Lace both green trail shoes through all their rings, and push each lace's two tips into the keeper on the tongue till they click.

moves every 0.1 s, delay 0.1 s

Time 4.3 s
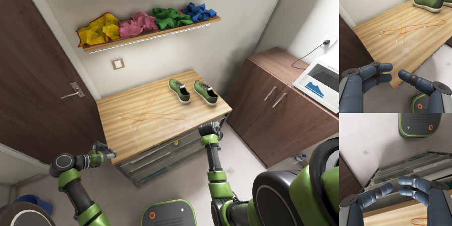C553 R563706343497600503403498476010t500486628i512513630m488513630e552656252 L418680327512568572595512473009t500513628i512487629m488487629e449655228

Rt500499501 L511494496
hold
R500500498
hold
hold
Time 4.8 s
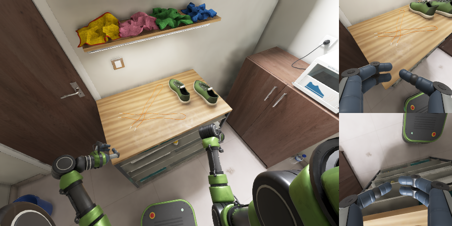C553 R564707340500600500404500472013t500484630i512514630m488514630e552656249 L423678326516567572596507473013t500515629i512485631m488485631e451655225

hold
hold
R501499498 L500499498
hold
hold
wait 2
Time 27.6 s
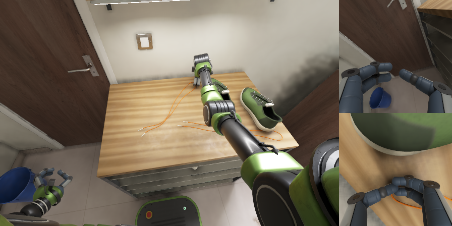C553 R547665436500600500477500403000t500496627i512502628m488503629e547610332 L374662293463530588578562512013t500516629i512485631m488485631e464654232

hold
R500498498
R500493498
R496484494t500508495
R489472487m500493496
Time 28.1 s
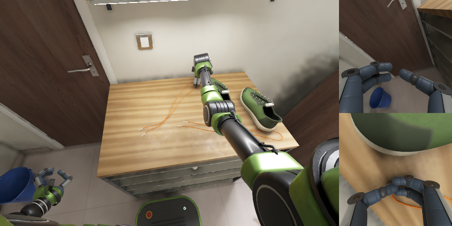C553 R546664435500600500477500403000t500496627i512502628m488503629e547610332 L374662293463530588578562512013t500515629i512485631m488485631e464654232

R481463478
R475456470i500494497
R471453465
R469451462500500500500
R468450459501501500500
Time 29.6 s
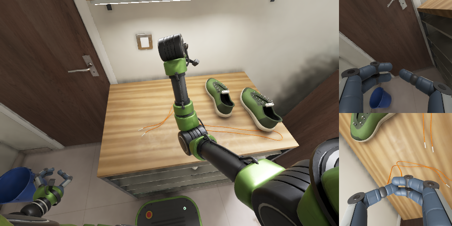C553 R510607386509597523468524408000t500496627i512502629m488503629e524627312 L374662293463530588578562512013t500516629i512485631m488485631e464654233

R465447441512506496500
R465448442512506496500
R466449443511506496500
R470454449510505497500
R476462457509504498500
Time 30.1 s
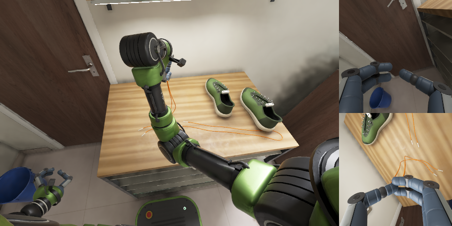C553 R496586363517591538463541417000t500496627i512502629m488503629e505623305 L374662293463530588578562512013t500515629i512485631m488485631e464654233

R484474470506503499500
R492485483
hold
hold
hold
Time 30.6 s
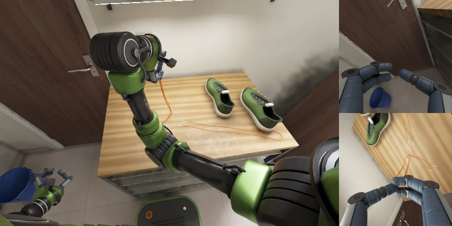C553 R491578354519588543461547421000t500496627i512502629m488503629e494619299 L374662294463530588578562512013t500516629i512485631m488485631e464654233

hold
hold
hold
R501499499
hold
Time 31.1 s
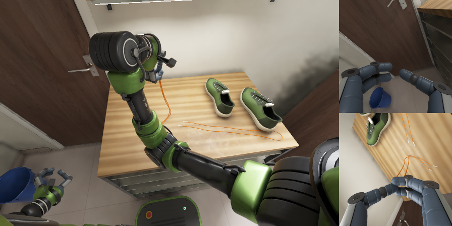C553 R491578354519588543461547421000t500496627i512502629m488503629e494618299 L374662293463530588578562512013t500515629i512485631m488485631e464654233

hold
hold
hold
hold
hold
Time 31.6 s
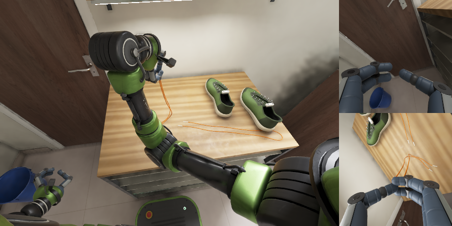C553 R491578354519588543461547421000t500496627i512502629m488503629e494618299 L374662293463530588578562512013t500516629i512485631m488485631e464654233

hold
hold
hold
hold
hold
hold
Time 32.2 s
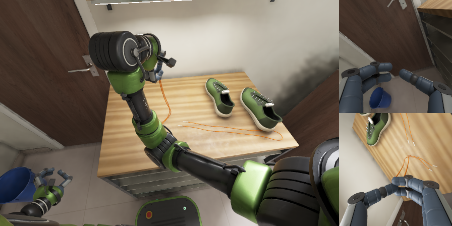C553 R491578354519588543461547421000t500496627i512502629m488503629e494618299 L374662293463530588578562512013t500516629i512485631m488485631e464654233

hold
hold
hold
hold
hold
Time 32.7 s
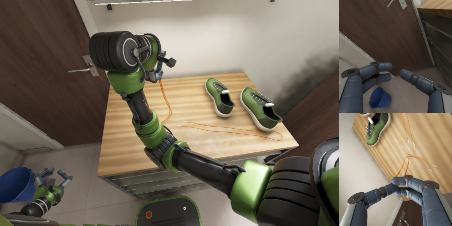C553 R491578354519588543461547421000t500496627i512502629m488503629e494618299 L374662293463530588578562512013t500516629i512485631m488485631e464654233

R502496499 L501496499
R502491499e500493500 L501491499e501492500
R501485499e500486499 L501485499e501485500
R501479499e501480499 L501479499e501478500
R501474498e500475499 L501474499e501475500
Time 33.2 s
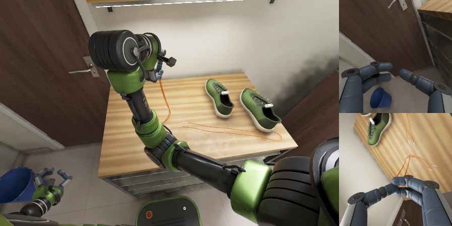C553 R491577354519588543461547421000t500496627i512502629m488503629e494619299 L374662293463530588578562512013t500516629i512485631m488485631e464654233

R502469498e498470501 L501468499e500473500
R502465499e497467502 L501464499e499472500
R501467499e498468501 L501466500e499472500
R501469499e499470501 L501469500e500472500
R501471499e500472500 L501471500e500472500
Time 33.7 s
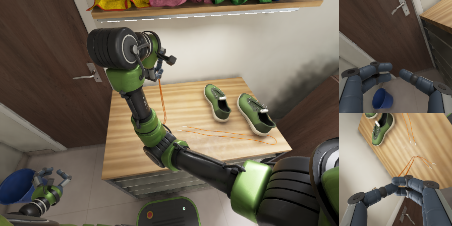C553 R491576354519588543461547421000t500496627i512502629m488503629e493618299 L374661293463530588578562512013t500515629i512485631m488485631e464655233

R502471499e500472500 L501471499e500472500
R502471499e500472500 L501470499e500472500
R502472499e501473500 L501471499e501472500
R502472499e500472500 L501471499e501472500
R501473499e501473499 L501472499e501472500
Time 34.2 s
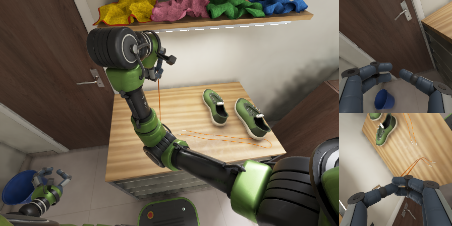C553 R491576354519588543461547421000t500496627i512502629m488503629e493618299 L374660294463530588578562512013t500515629i512485631m488485631e464655233

R501472499e500472500 L501472499e501472500
R501471499e500472500 L501471499e500472500
R502472499e500473500 L501472499e501472500
R502472499e500473500 L501471499e501472500
R502472499e500473499 L501472499e501472500
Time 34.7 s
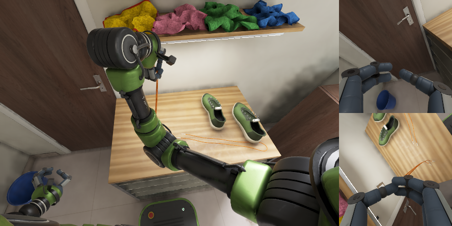C553 R491576354519588543461547421000t500496627i512502629m488503629e493618299 L374661293463530588578562512013t500516629i512485631m488485631e464655233

R502471499e500472500 L502471499e500472500
R502471498e500472500 L502472499e501472500
R502471498e500472500 L501471499e500472500
R501471498e500472500 L501471499e500472500
R501471499e500472500 L501471499e500472500
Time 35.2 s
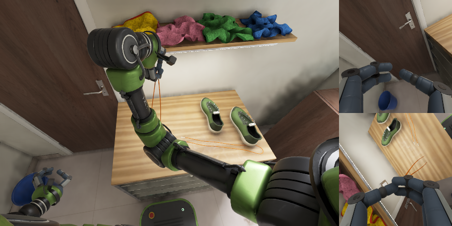C553 R491576354519588543461547421000t500496627i512502629m488503629e493618299 L374661293463530588578562512013t500515629i512485631m488485631e464655233

R501473499e501473499 L501472499e500472500
R502476499e502476498 L501475499e501471500
R502481499e503480497 L501480499e502474500
R502486499e502486498 L501486499e502482500
hold
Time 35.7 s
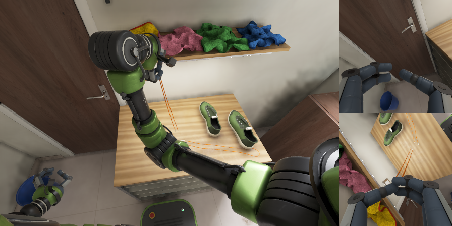C553 R491577354519588543461547421000t500496627i512502629m488503629e494619299 L374662293463530588578562512013t500516629i512485631m488485631e464654233

hold
hold
hold
hold
hold
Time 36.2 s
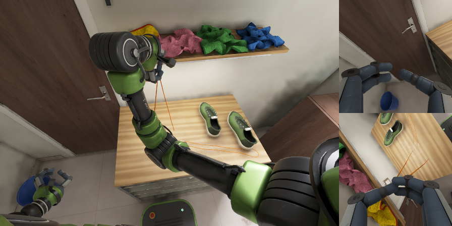C553 R491578354519588543461547421000t500496627i512502629m488503629e494618299 L374663293463530588578562512013t500516629i512485631m488485631e465654233

hold
hold
hold
hold
hold
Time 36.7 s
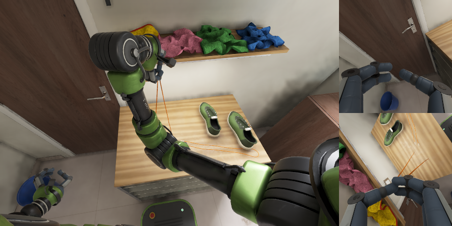C553 R491578354519588543461547421000t500496627i512502629m488503629e494618299 L374662293463530588578562512013t500515629i512485631m488485631e465654233

hold
hold
hold
hold
hold
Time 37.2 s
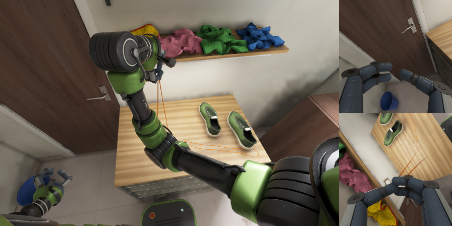C553 R491578354519588543461547421000t500496627i512502629m488503629e494618299 L374662293463530588578562512013t500516629i512485631m488485631e465654233

hold
hold
hold
hold
hold
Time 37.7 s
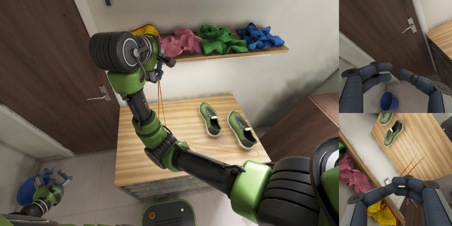C553 R491578354519588543461547421000t500496627i512502629m488503629e494618299 L374662293463530588578562512013t500516629i512485631m488485631e465654233

hold
hold
hold
hold
hold
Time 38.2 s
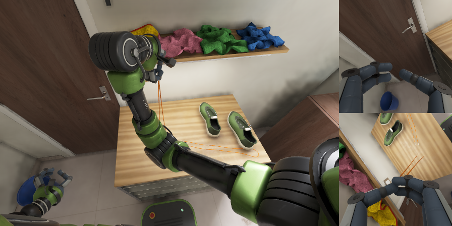C553 R491578354519588543461547421000t500496627i512502629m488503629e494618299 L374662293463530588578562512013t500516629i512485631m488485631e465654233

hold
hold
hold
hold
hold
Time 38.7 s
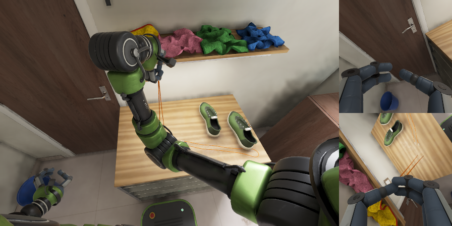C553 R491578354519588543461547421000t500496627i512502629m488503629e494618299 L374662293463530588578562512013t500516629i512485631m488485631e465654233

hold
hold
hold
hold
hold
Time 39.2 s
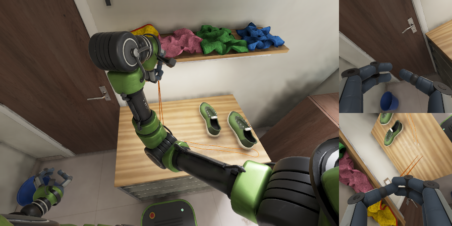C553 R491578354519588543461547421000t500496627i512502629m488503629e494618299 L374662293463530588578562512013t500516629i512485631m488485631e465654233

hold
hold
hold
hold
hold
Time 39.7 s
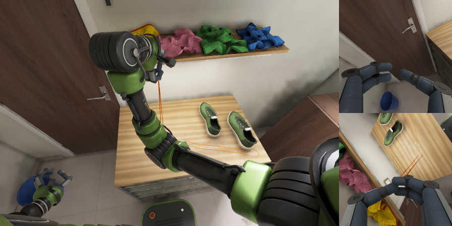C553 R491578354519588543461547421000t500496627i512502629m488503629e494618299 L374662293463530588578562512013t500516629i512485631m488485631e465654233

hold
hold
hold
hold
hold
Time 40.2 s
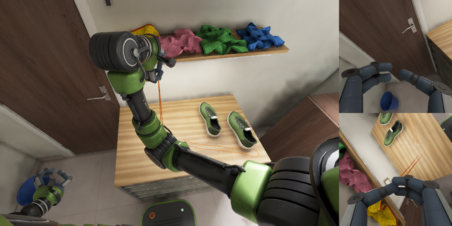C553 R491578354519588543461547421000t500496627i512502629m488503629e494618299 L374662293463530588578562512013t500516629i512485631m488485631e465654233

hold
hold
hold
R503499498501503500500
R505499497501506500500
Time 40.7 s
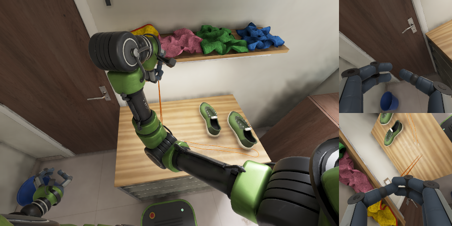C553 R491578354519588543461547421000t500496627i512502629m488503629e494618299 L374662293463530588578562512013t500516629i512485631m488485631e465654233

R509500495502508501500
R513500494504509502500
R518500492505510503500
R523500490505510503500 L502499499
R528501487506511503500
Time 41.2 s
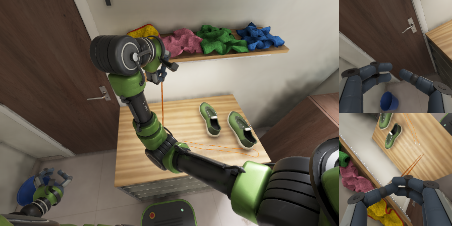C553 R495578352522587545451550428000t500496627i512502629m488503629e495619298 L374662293463530588578562512013t500516629i512485631m488485631e465654233

R533501485506512503500
R538502483506514502500
R542502482505516501500
R547502480505518500500
R552503478504519499500
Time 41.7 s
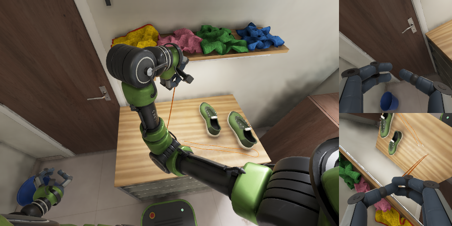C553 R509578347528584547437553443000t500496627i512502629m488503629e498624296 L374662293463530588578562512013t500516629i512485631m488485631e465654233

R557503476505521499500
R561503474505522499500
R561504474506522497500
R558505475505521495500
R553505477503520490500
